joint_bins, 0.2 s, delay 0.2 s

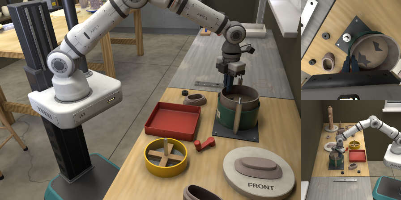R joints -36 47 72 0 60 -32, 595 385 119, 0 0 -100, 93 -38 0, 5. Torso joints 481. Base. Camera 960 -452 594, -60 62 -51, 75 66 -6

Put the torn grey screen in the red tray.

128 126 127 128 130 128 0 128 128 128 128
